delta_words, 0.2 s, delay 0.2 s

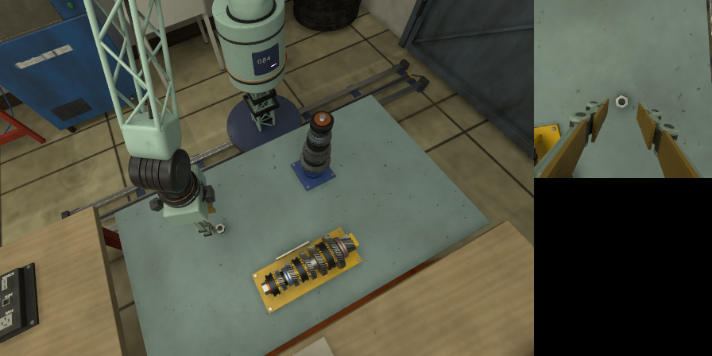R -233 760 233, 0 100 1, -15 -1 99, 56. Camera 1618, -7 90 44, 100 7 0

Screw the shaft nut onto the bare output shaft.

R right 7 down 26 away 1 ccw 12
